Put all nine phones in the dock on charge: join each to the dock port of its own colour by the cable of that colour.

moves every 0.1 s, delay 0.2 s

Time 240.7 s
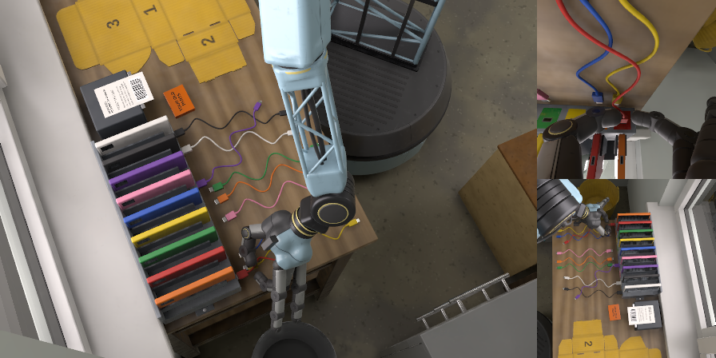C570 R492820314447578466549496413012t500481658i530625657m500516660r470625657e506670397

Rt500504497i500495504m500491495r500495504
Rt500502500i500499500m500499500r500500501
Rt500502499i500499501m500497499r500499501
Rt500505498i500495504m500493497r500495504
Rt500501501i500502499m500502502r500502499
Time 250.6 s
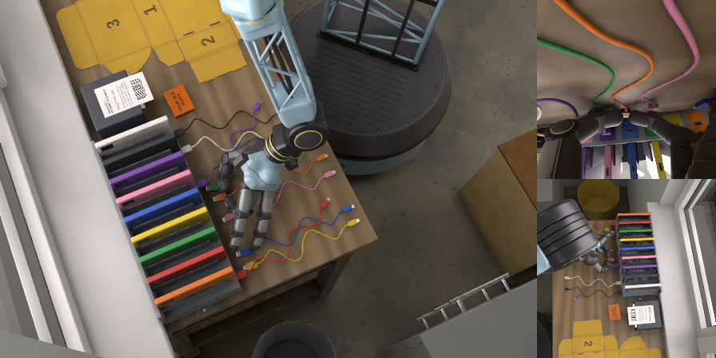C570 R475824357440575471531488406008t500483658i530626655m500514661r470626656e489666412

R516476471505496501500e524479491
R520483461507495500500e528487483
R521493458507495500500e527498479
R518498458506495501500e523505479
R514504464505496501500e517511481
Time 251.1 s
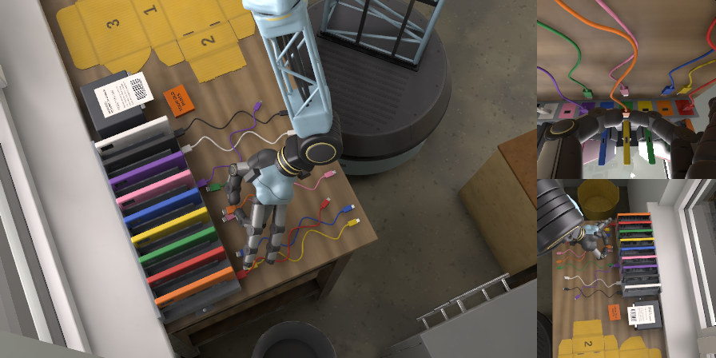C570 R483813344441576473537496407008t500483658i530626655m500514661r470626656e498657410

R510506468503498500500e512513484
R505509476501499500500e507515487
R502511482e503515490
R499510490
R497507495
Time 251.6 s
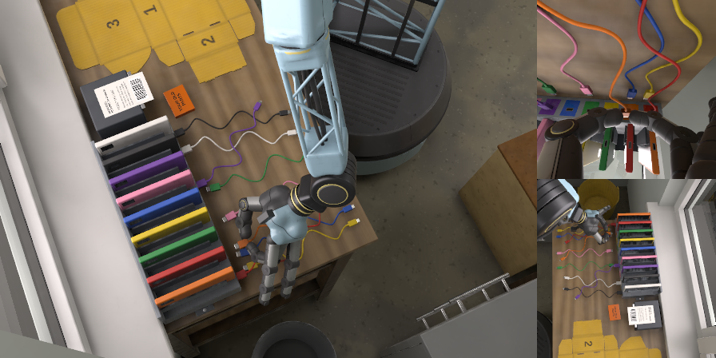C570 R488816328442577476541502409008t500483658i530626655m500514661r470626656e506662400

R497504498
R498502499
hold
R499499500
hold
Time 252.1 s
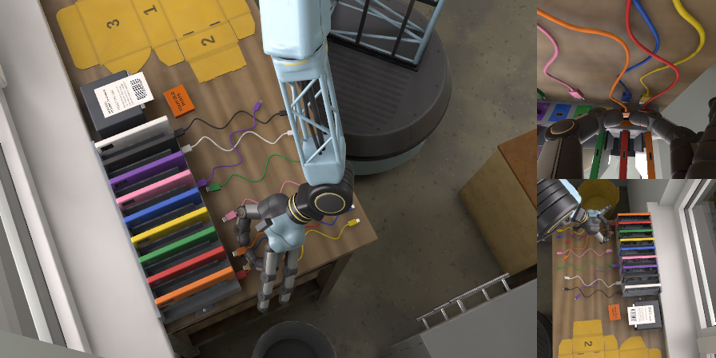C570 R487819325442577475541502409008t500483658i530626655m500514661r470626656e506666398

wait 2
R498499499
R497497499501500499500
R496498499
R497499499
R498501499
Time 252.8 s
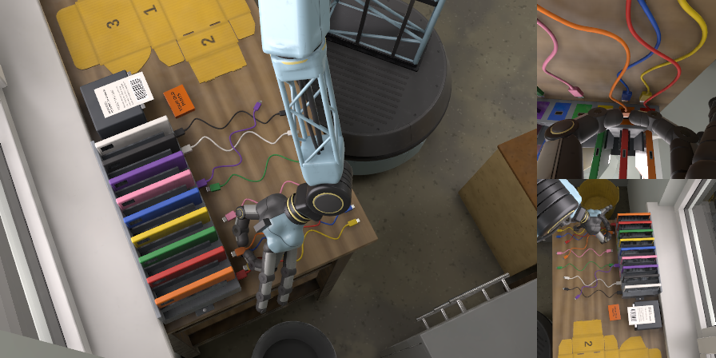C570 R486818325442578475541502409008t500483658i530626655m500514661r470626656e506666399

hold
hold
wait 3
R499500500
R498501499
R497501499
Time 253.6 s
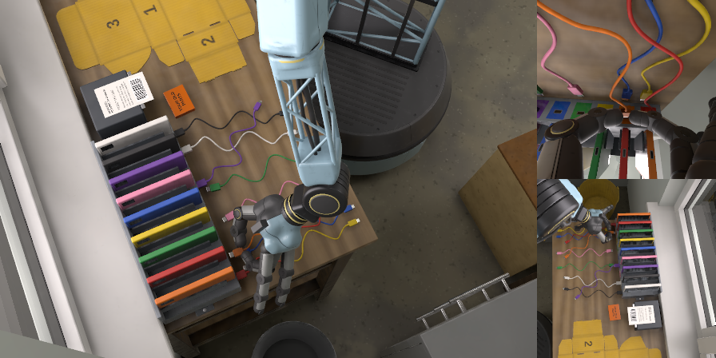C570 R486818325442578476541502409008t500483658i530626655m500514661r470626656e506666399

R497501499
R497500499
R497501499
R497500499
R496500498
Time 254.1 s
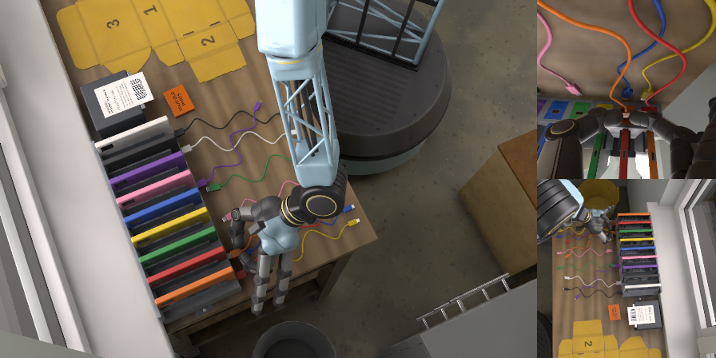C570 R484819324442578476541502409008t500483658i530626655m500514661r470626656e505666399

R500500500
hold
hold
hold
hold
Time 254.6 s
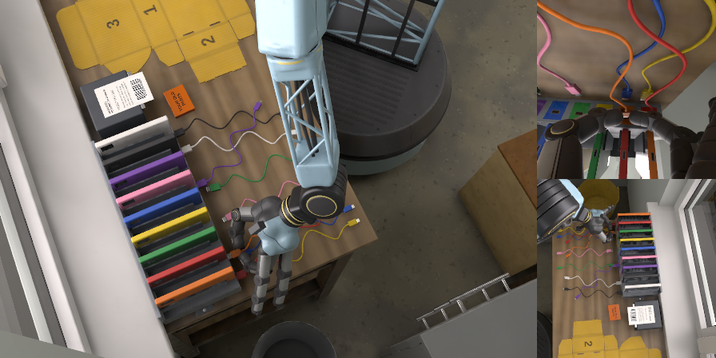C570 R484819324442578476541502409008t500483658i530626655m500514661r470626656e505666399

hold
R498500500
R497500499499500500500
R496500499
R495500498499500500500
hold
R495500498499500500500
hold
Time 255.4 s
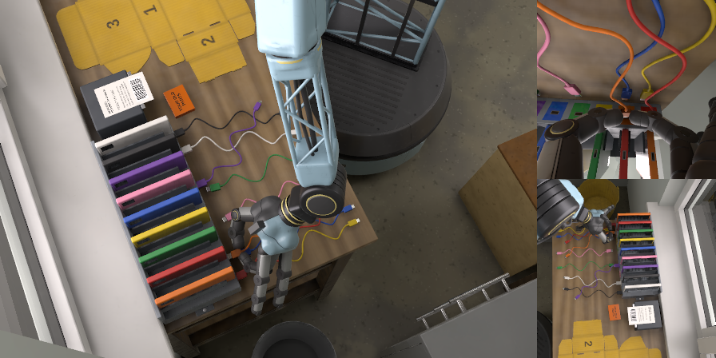C570 R484819324443578475541501409008t500483658i530626655m500514661r470626656e505667399

hold
hold
R497500499
R496500498
R494500497
R493500497
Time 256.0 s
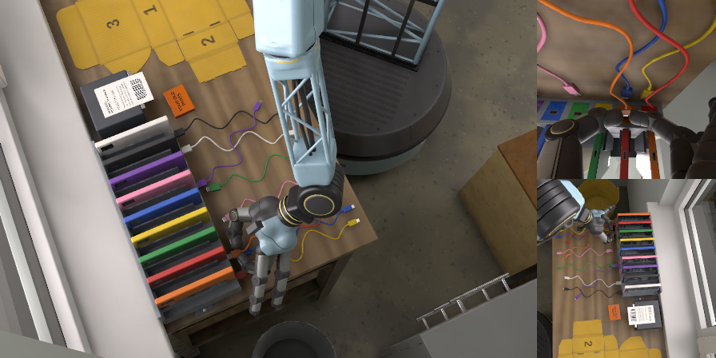C570 R483819324443578474541500409008t500483658i530626655m500514661r470626656e505667399

R492500497
R494500497
hold
hold
hold
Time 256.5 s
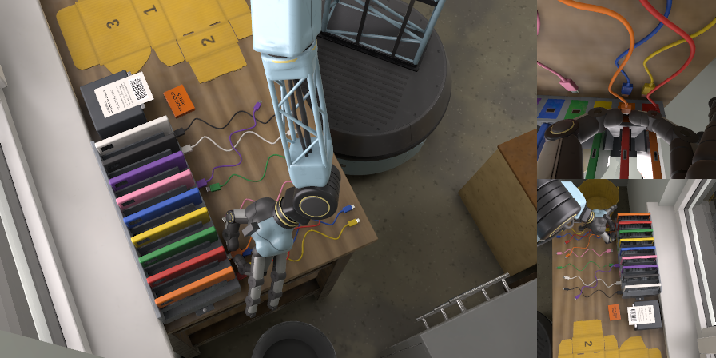C570 R481819323443578474541500409008t500483658i530626655m500514661r470626656e504667399

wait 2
Rt500510494m500483491
R499500500t500499500m500499500
Rm500501500
R500500500500499500500t500499500
R503500501500498499500t500498500m500502500
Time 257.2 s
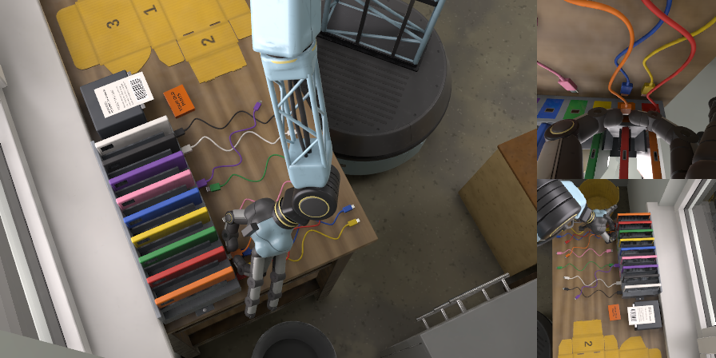C570 R481819322443578474541500409008t500482659i530626655m500514661r470626656e504667399

R507500503499497499500m500502500
R510502505498495499500t500496500m500505500
R513504505498494499500t500497500i500499501
R511505504498495499500t500498500m500502500r500499501
R508504502t500500499
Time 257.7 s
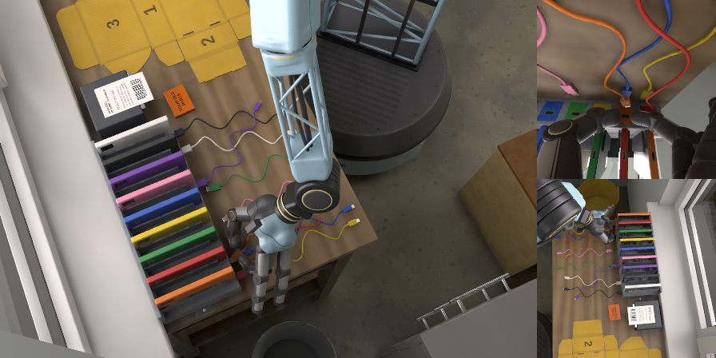C570 R484819324445578470546498411015t500480658i530626655m500517661r470626656e503666400

R503503501499499500500m500500499
Ri500500501
hold
hold
Rt500502500m500498500
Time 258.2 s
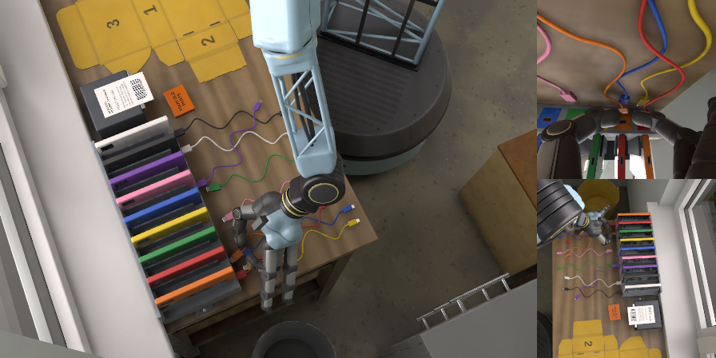C570 R487821324447578466549496413017t500479658i530626656m500519660r470625657e503666401

Rt500505500m500495500
hold
Rt500504500m500495500
Rt500500499m500498499
Rt500504498i500497503m500492496r500495504
Rt500501500i500499500m500499500r500501500
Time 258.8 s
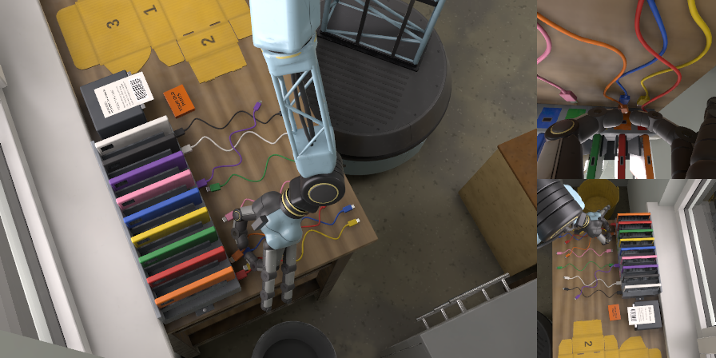C570 R487821324447578466549496413008t500483658i530625657m500514660r470625657e503666401

Rt500502500i500499501m500496499r500499501
Rt500505498i500496503m500492497r500494505
Rt500500501i500501499m500502502r500501499
hold
hold
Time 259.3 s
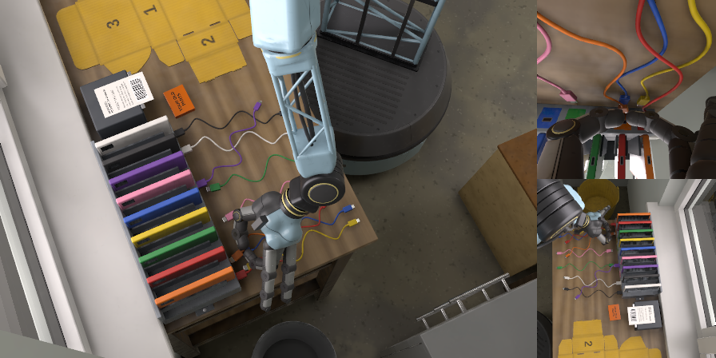C570 R487821324447578466549496413000t500486657i530623658m500508658r470622659e503666401

Rm500503501
R499500499i500501499
R497500498
R496500498
R495500498
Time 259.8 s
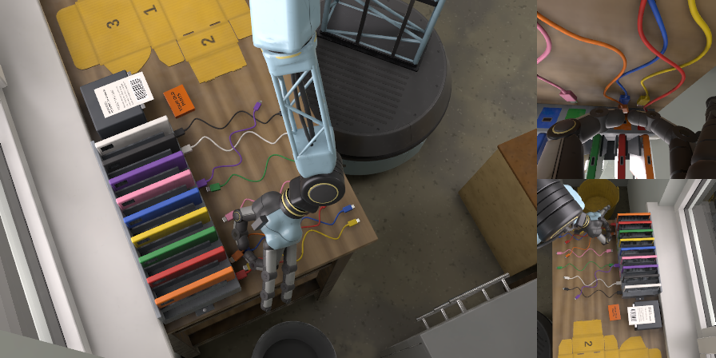C570 R487821324447578466549496413004t500485658i530624657m500512660r470624657e503666401

R495500498
R495500498
R496499499
R495499499
R495500498
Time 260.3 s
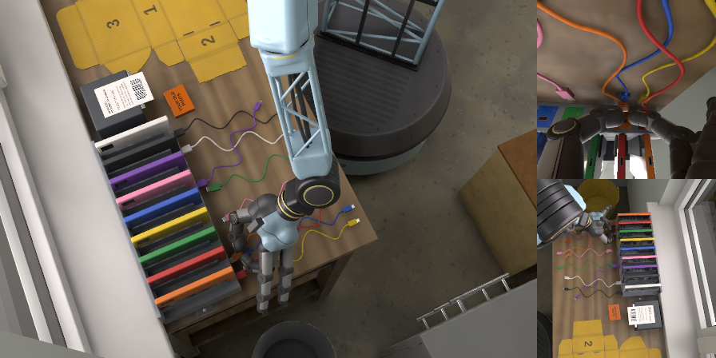C570 R485821323447578466549496413004t500485658i530625657m500512660r470624657e502667401

R495501498
hold
hold
R497501499e497502501
R495501498e497503501
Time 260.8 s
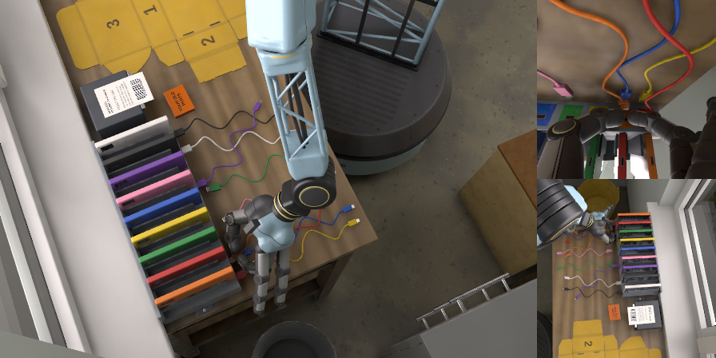C570 R483820322447578466550496413004t500485658i530625657m500512660r470624657e502667401

Re498502501
Rm500502501
hold
Rm500502502
R497501498
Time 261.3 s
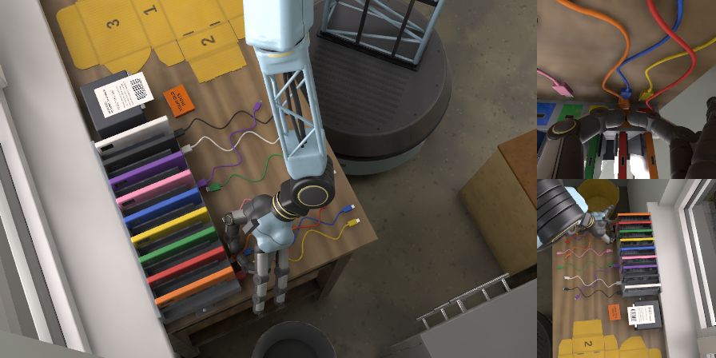C570 R483820322447578466550496414003t500485658i530625657m500511659r470624657e501667402

R495501498
R494501497m500502503
Rm500503503
R497503498
hold
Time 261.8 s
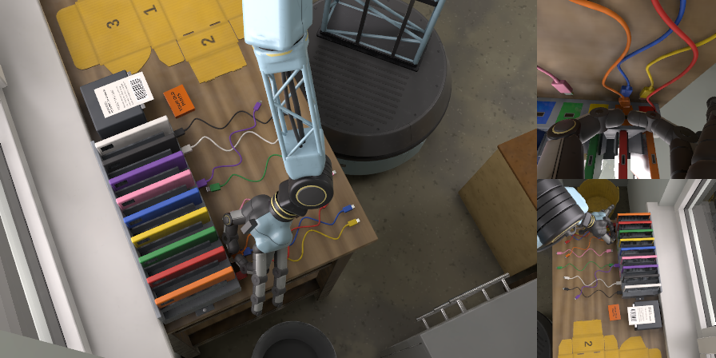C570 R481820322447577466550496413004t500485658i530625657m500512660r470624657e501667402

hold
R497503499
R496503498
hold
hold
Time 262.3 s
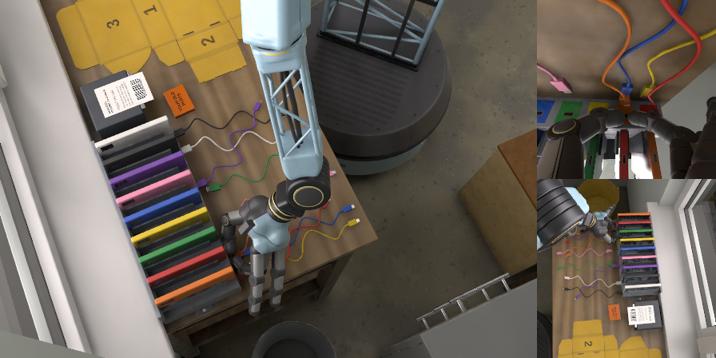C570 R480820322447578466550495413004t500485658i530625657m500512660r470624657e500667402

R496504497
R494504497
R494503497
Rt500500501
hold
hold
R493503496
R491503495
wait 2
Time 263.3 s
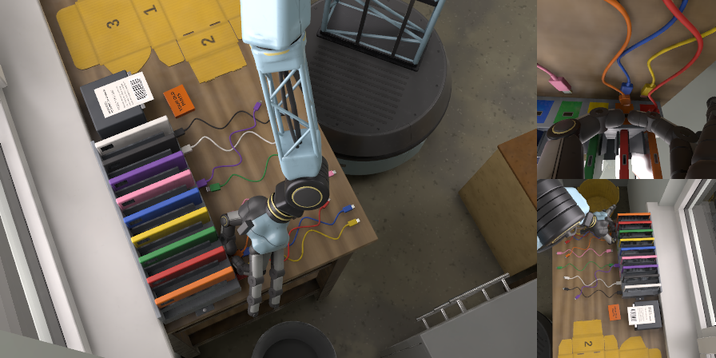C570 R480820321447578466549495413004t500485657i530625657m500512660r470624657e500667402

R489503495t500500502
R488503494
hold
hold
R486503493t500500503
R485503492
R484503492
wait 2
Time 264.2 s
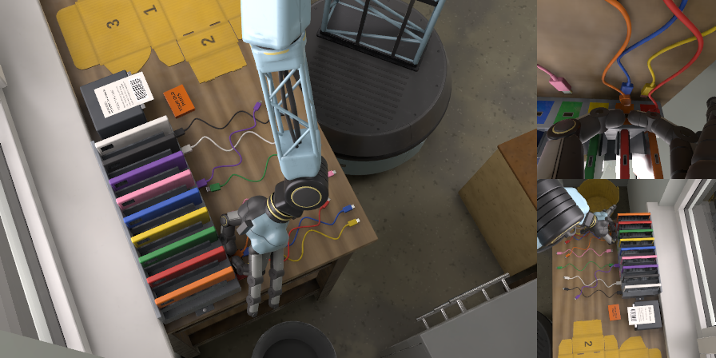C570 R480820321448578466549495413003t500486657i530625657m500512660r470624657e500667402

R483503491t500499504
R481503490
hold
Rt500499505m500502503
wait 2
R491502495501499501500t500493505m500507502e497502501
R501500500501499500500t500490505m500510502e498500501
R506500503501499500500t500489505m500511501
R510500505t500488504m500510501
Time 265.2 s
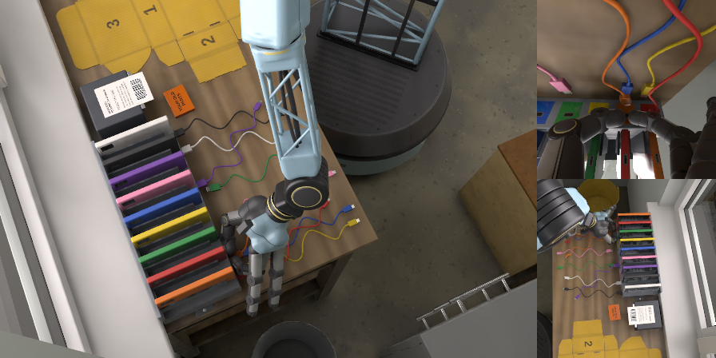C570 R480820322447578466548494413004t500486657i530625657m500513661r470624657e500667402

R514499504t500493501
R515499504t500501498m500503500
R509499503t500504497m500497499
Rt500504497m500495498
hold
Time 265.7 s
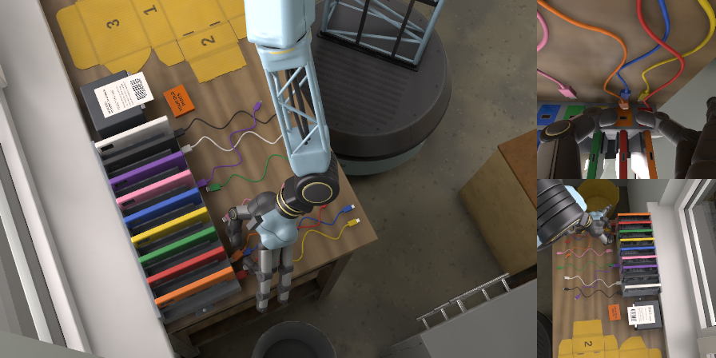C570 R486819324448578466549495413025t500476660i530625657m500524662r470624657e501665402

Rm500497499
R499500501
hold
hold
hold
R499501500500495498500t500499500
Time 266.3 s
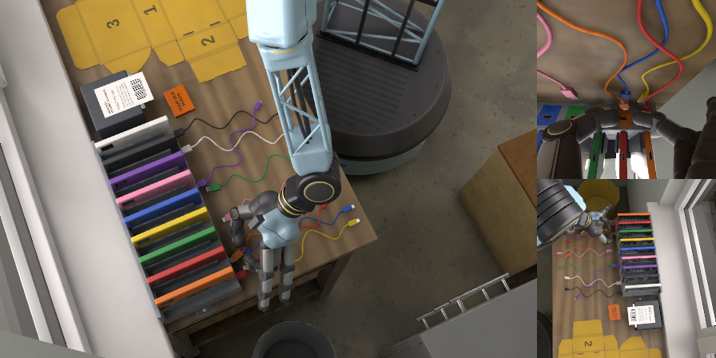C570 R486819324448578466549495413017t500479658i530625657m500519660r470624657e501665402

R498502500500490496500
R496503500500487494500
R496504500501485494500e479498518
R496505500501485495500
R496507500500488495500
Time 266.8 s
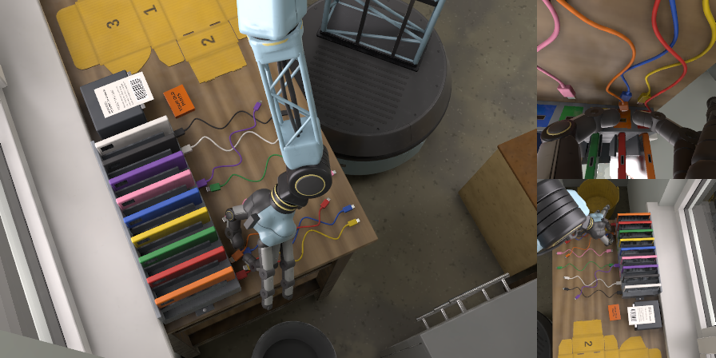C570 R485820324455580461558493419017t500478658i530625657m500519660r470624657e498664405

R497508500500493496500
R498507499
Rm500501500
hold
hold
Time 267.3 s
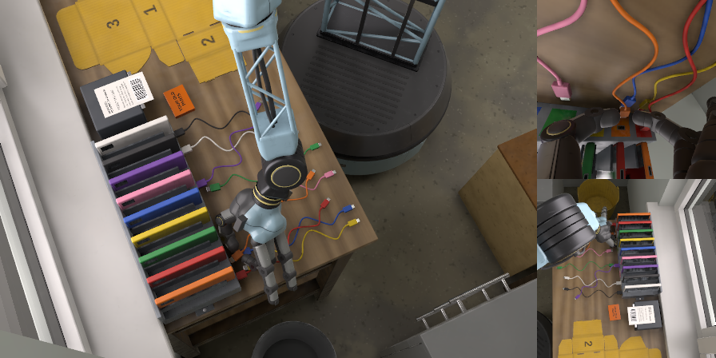C570 R484823323468583455571489430017t500478658i530625657m500519660r470624657e491666411

hold
R500501500
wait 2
Rm500500501
Rt500502500m500499500
Rt500505500m500495500
hold
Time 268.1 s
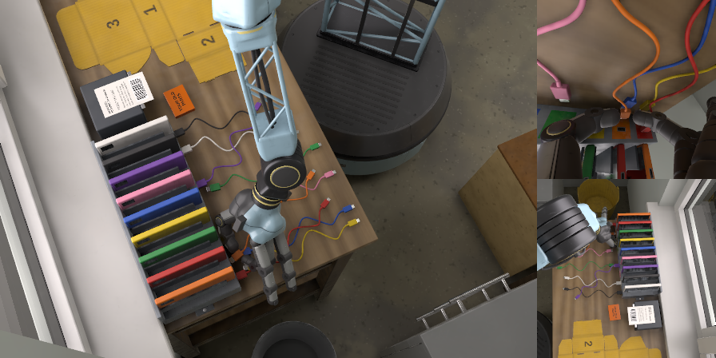C570 R484824323468584455570489430018t500478658i530625657m500520660r470624657e491666411

Rt500504500m500495500
Rt500504500m500495500
Rt500500499i500499501m500497498r500500501
Rt500502498i500495504m500494497r500496504
Ri500494505m500493497r500493506
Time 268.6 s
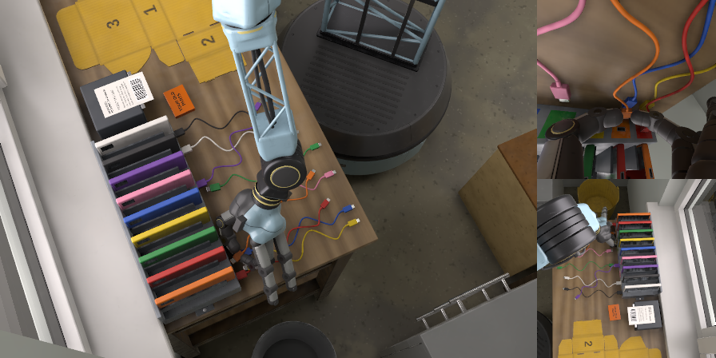C570 R484824323468583455571489430010t500483658i530625657m500516661r470624657e491666411

Ri500493506r500493506
Rt500503499i500494505r500494505
Ri500493505r500494505
Ri500493505
Ri500494504r500499501
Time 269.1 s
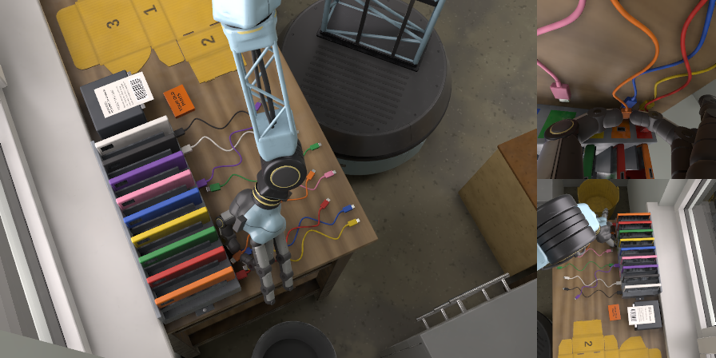C570 R484824323468584455571489430009t500482658i530616664m500515660r470617664e491666411

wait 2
Ri500506496r500502498
Ri500506496
Ri500506496r500502498
Ri500506496r500502498
Ri500505496r500502498
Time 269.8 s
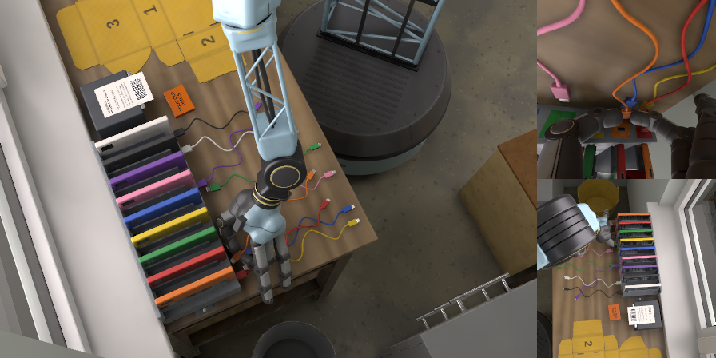C570 R484824323468584455571489430009t500483658i530614665m500515660r470613666e491666411

Ri500505496
Rr500503498
hold
hold
R504497504500501501500
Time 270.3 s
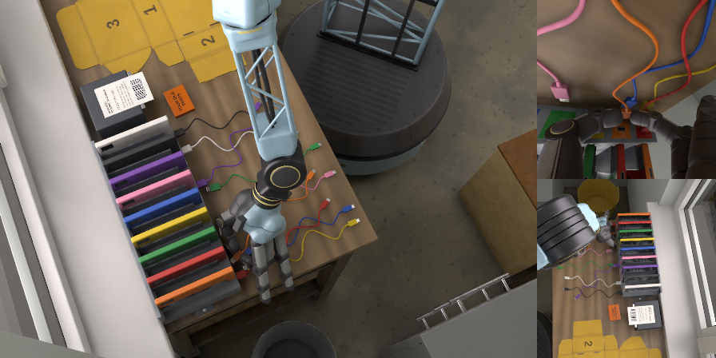C570 R484824323468584455571489430009t500483658i530620661m500515660r470610669e491666411

R507494508499503501500
R508494512498509502500
R505496514496515504500e501503498
R504498514496517505500e503507494
R502499514496517506500e506509490
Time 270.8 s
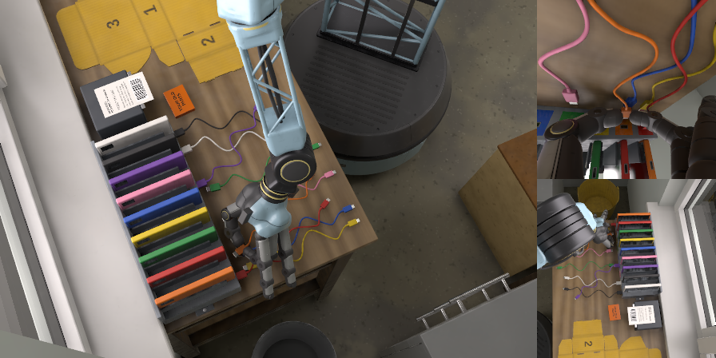C570 R486822327463582456564489424009t500482658i530621661m500514660r470613667e491665411

R501502514496518506500e508511487
R502505514496517506500e507515486
R501509511498512504500
R500511507499506502500
R499509503
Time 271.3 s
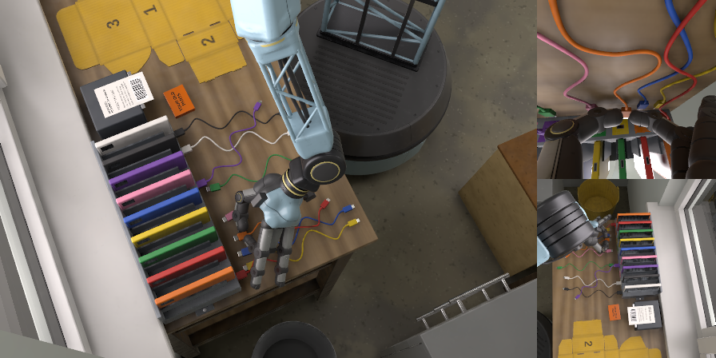C570 R486823335444575465540487409009t500482658i530621661m500514660r470613667e493669407

R500503501500500501500
R501501501
hold
hold
Ri500502498r500502498
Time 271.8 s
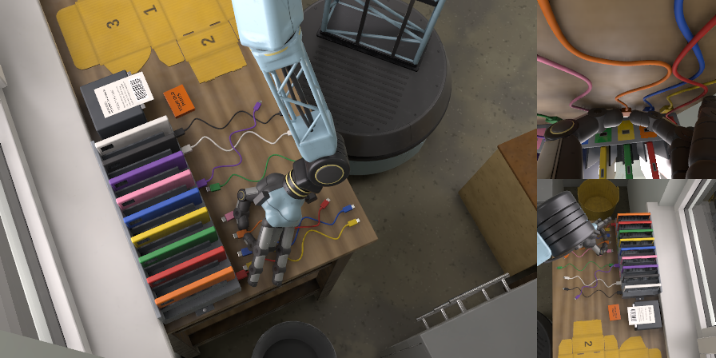C570 R486825336441574466538488408009t500483658i530621660m500515661r470613667e494673404

Rt500502499i500502499m500496498r500502499
R500500500500500500500t500501500i500501500m500499500r500501500
Rt500499500m500501500r500501499
Ri500499501
R501499500500500500500t500498500i500499501m500501500
R502499500500500499500t500498500m500502500r500502499
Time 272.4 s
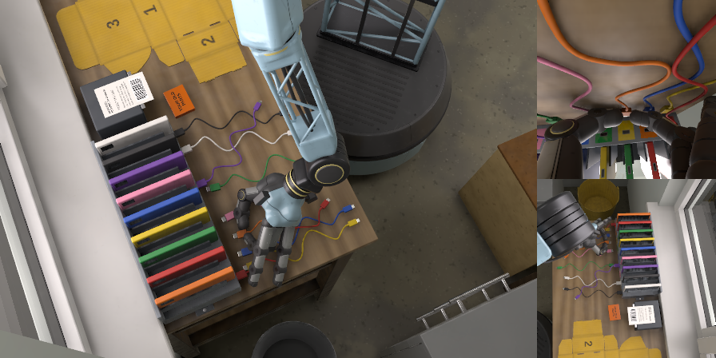C570 R486825336441574466537487408009t500483658i530622659m500515661r470614666e494673404

R502499501501500498500t500497500m500503500
R501501501t500498500i500501499m500503500r500507495
R500502501i500502498r500508494
R500503500i500503497r500508493
Rr500507494
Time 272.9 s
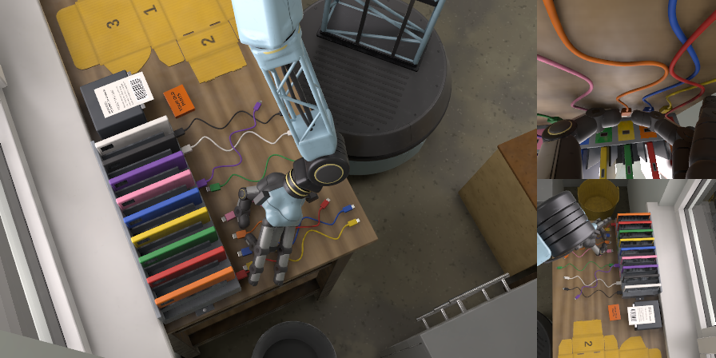C570 R487825336443575467537487408015t500480658i530621660m500518661r470613667e494672405

hold
Ri500504496
hold
Rt500499501
Rt500501501m500497499r500505496
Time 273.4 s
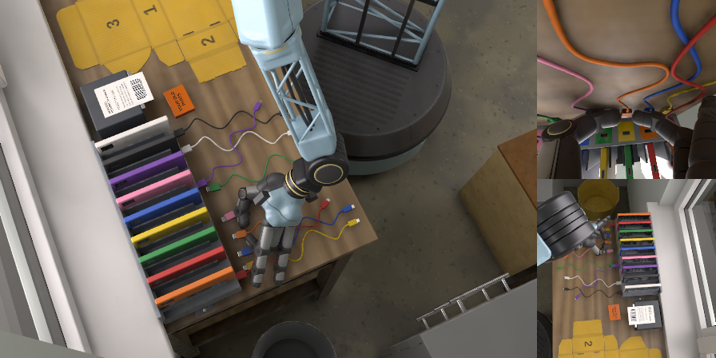C570 R487825336443575467537488408016t500480657i530622660m500519661r470620661e494672405

Rt500504501i500503497m500494500
hold
Rt500504501m500495500
Rt500499500m500499499
Rt500502498i500502498m500494496r500498502
Ri500501499r500497503
Rm500494497
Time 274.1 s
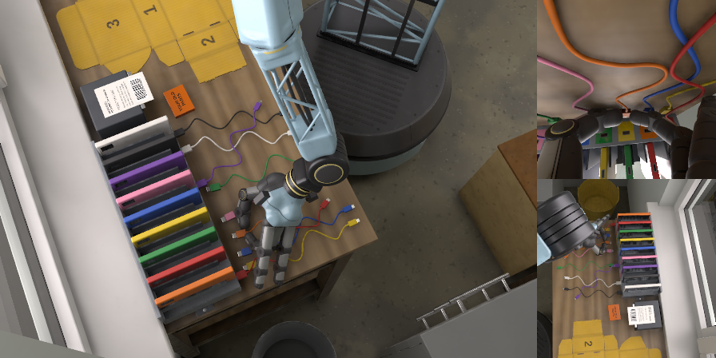C570 R487825336443575467537487408009t500482658i530621660m500514661r470625657e494672405

Rt500504499i500499500m500493497r500497502
Rm500492497r500498502
Rt500505498i500499501m500492496r500498502
Rm500491495r500495503
Rt500506497m500490495r500498502
hold
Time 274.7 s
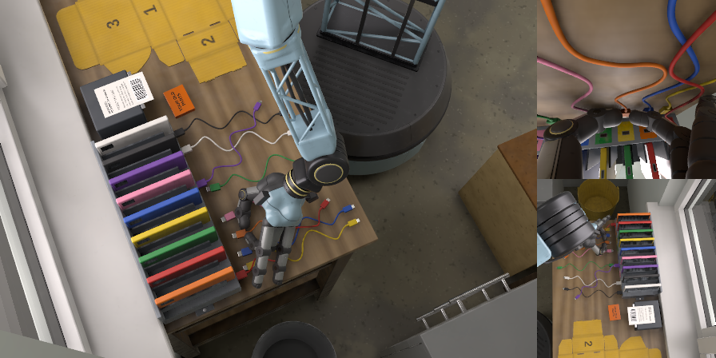C570 R487825336443575466537487408009t500482658i530619662m500514660r470621661e493672405

Rt500507497i500498501m500488494r500503498
hold
Rt500508496i500497502m500487493
Ri500493505m500486492r500499500
hold
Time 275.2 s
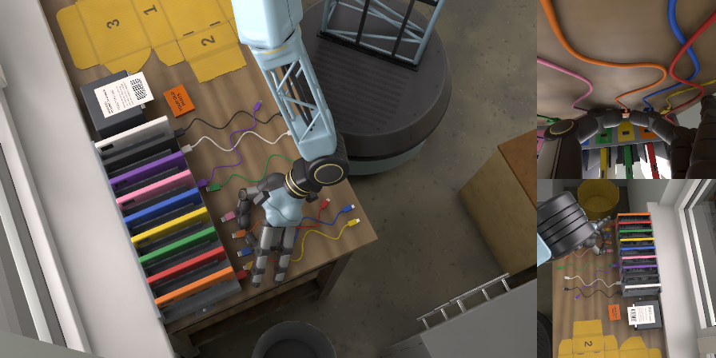C570 R487825336443575466537487408009t500482658i530619661m500514661r470618663e494672405

Rt500509495i500492506m500485491r500497502
Rm500484491r500494504
Rt500510494i500492506m500483490r500493505
hold
Rt500511494m500482489r500496503
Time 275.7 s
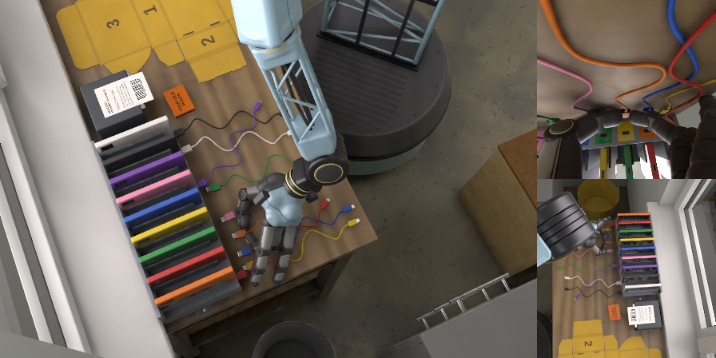C570 R487825336443575466537486408009t500482658i530617663m500514661r470613666e493672405

hold
Rt500512493i500492505m500481488r500497502
hold
Ri500492505m500479487
Rt500513493r500498501
hold
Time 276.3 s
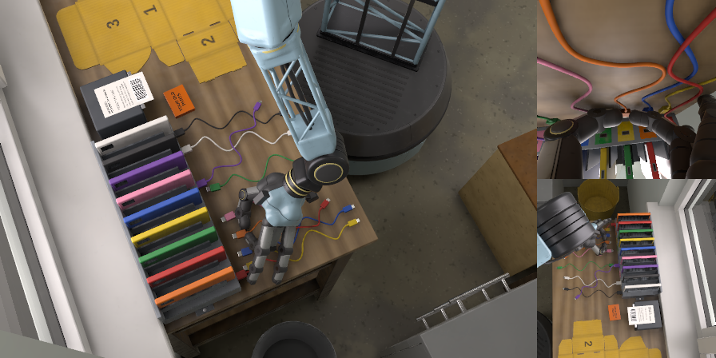C570 R487825336443575466537486408009t500482658i530616664m500514660r470607671e493672405

Rt500514492i500492505m500478486r500498501
Rt500514491i500507495m500477485r500508495
Ri500515487r500517488
hold
Ri500510490r500514488
Ri500502498r500508493
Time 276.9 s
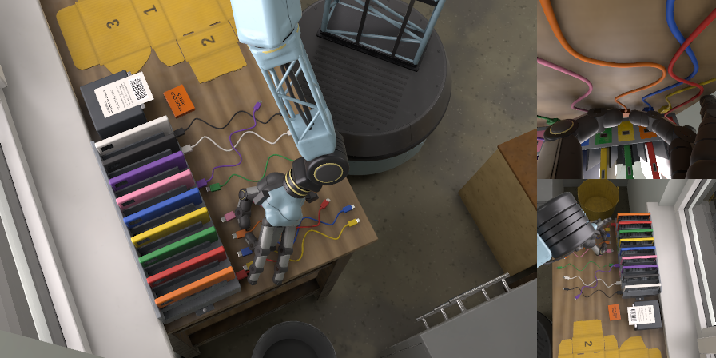C570 R487825336443575466537486408009t500482658i530621660m500514661r470612667e493672405

Ri500498502
hold
Ri500498502
hold
hold
R501494500
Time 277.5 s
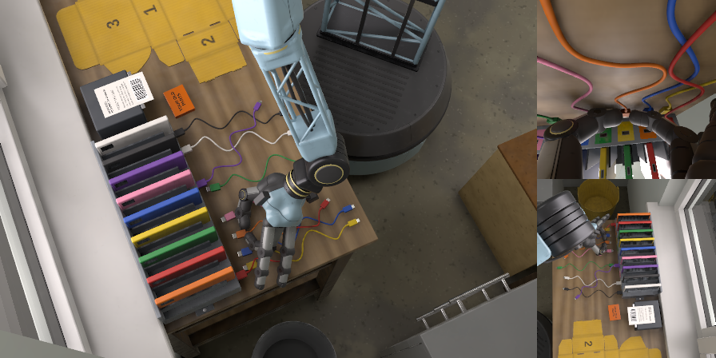C570 R487825336443575467537487408009t500482658i530628654m500514661r470626655e494672405

R503485500501500500500e503487504
R505473496504499501500e509476504
R507467491507498501500e517471501
R509476481508497501500e522480493
R508492475508498501500e519497487
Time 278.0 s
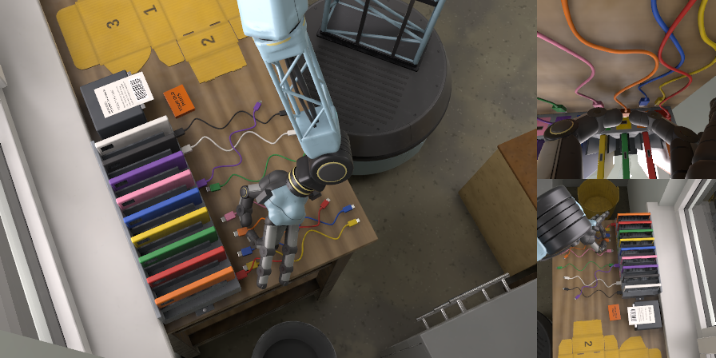C570 R488818335443576469538491408008t500482658i530627654m500514661r470626655e495667406

R501506477507499501500e511511486
R494512484
R492512491501499500500
R493509495
R495504498
